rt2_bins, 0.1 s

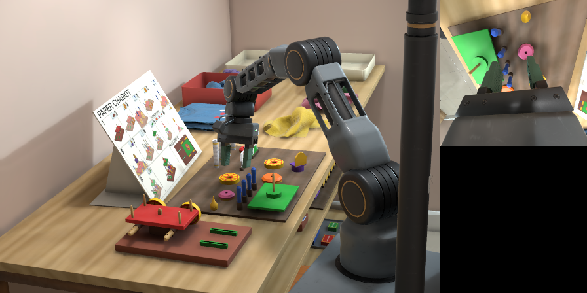R 500 -222 112, -3 28 -96, 99 15 2, 47. Base. Camera -351 1333 815, 47 -81 -35, -87 -48 -5

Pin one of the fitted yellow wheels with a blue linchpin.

0 125 116 127 122 127 128 135 128 128 128
